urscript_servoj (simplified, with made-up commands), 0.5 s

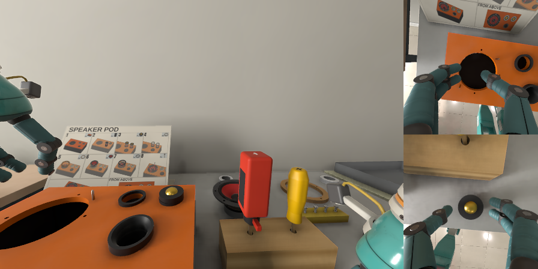R joints 54 62 -59 135 -124 85 -25, 353 -173 54, 23 7 -97, 27 -96 0, 65, tips 0 -42 145, 12 40 147, -12 41 147. L joints 67 95 -51 133 -96 81 -19, 388 325 204, 29 7 -95, 22 -97 0, 35, tips 0 27 146, 12 -25 147, -12 -25 147. Torso joints 480. Base. Camera 200 9 294, 98 9 -15, 10 -100 0
right: servoj([0.9495, 1.0822, -1.0336, 2.3485, -2.1643, 1.4820, -0.4343])
right: rq_move(123)
right: set_thumb([0.000, -0.042, 0.145])
right: set_index([0.012, 0.040, 0.147])
right: set_middle([-0.012, 0.041, 0.147])
left: servoj([1.1645, 1.6499, -0.8834, 2.3205, -1.6815, 1.4079, -0.3258])
left: rq_move(185)
left: set_thumb([0.000, 0.027, 0.146])
left: set_index([0.012, -0.025, 0.147])
left: set_middle([-0.012, -0.025, 0.147])
set_torso([0.480])
set_base([0.000, 0.000, 0.0000])

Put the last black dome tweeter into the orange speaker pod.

right: servoj([0.9220, 1.0720, -1.0524, 2.3254, -2.2033, 1.4533, -0.4462])
right: set_index([0.012, 0.041, 0.147])
left: rq_move(186)
left: set_thumb([0.000, 0.027, 0.145])
left: set_index([0.012, -0.026, 0.146])
